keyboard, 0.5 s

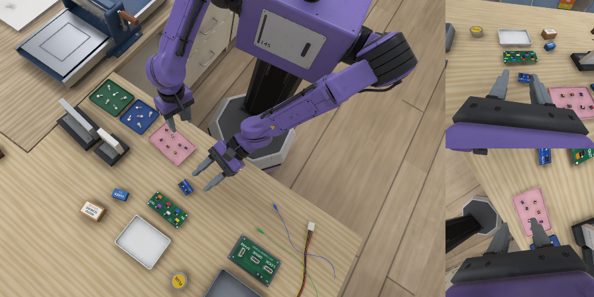R -59 784 387, 12 98 -17, -79 -1 -61, 46. L 13 813 219, -67 53 -52, -61 0 79, 45. Camera 889, 8 93 36, 100 -9 0

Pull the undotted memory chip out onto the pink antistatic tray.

esc
